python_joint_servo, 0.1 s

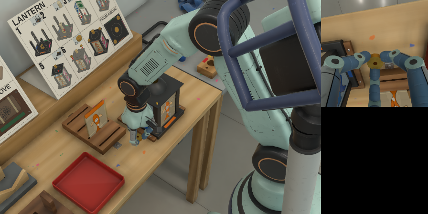R joints 10 17 121 2 33 -45, 381 -70 73, 0 0 -100, 84 55 0, 20, tips 0 -16 146, 15 10 146, -17 10 146. Torso joints 235. Base. Camera 59 656 1099, 22 -63 -74, -94 -33 0
arm.servo_j([0.169, 0.304, 2.105, 0.043, 0.571, -0.779])
arm.gripper.move(0.020)
arm.move_thumb(0.000, -0.016, 0.146)
arm.move_index(0.015, 0.010, 0.146)
arm.move_middle(-0.017, 0.010, 0.146)
torso.move(0.235)
base.move(0.000, 0.000, 0.000)

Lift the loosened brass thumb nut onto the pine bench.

arm.servo_j([0.168, 0.379, 2.116, 0.053, 0.481, -0.545])
arm.gripper.move(0.005)
arm.move_thumb(-0.001, -0.002, 0.138)
arm.move_index(-0.005, 0.000, 0.135)
arm.move_middle(0.003, -0.001, 0.135)
